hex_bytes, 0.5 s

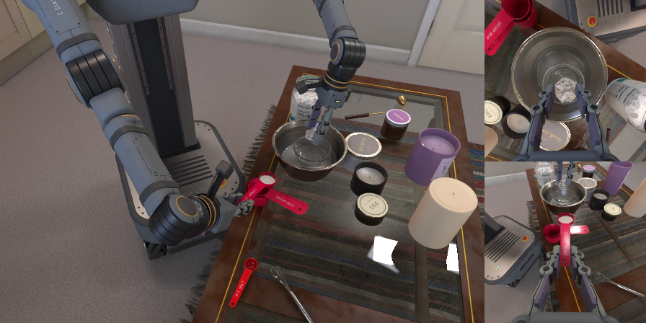R -4 637 490, 47 62 63, 80 1 -61, 16. L 199 673 775, -21 98 -4, -22 -1 98, 38. Camera 1249, 0 72 69, 100 0 0

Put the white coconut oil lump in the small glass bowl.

7FF8007FF800800800ED77ED7E6888800800800A45
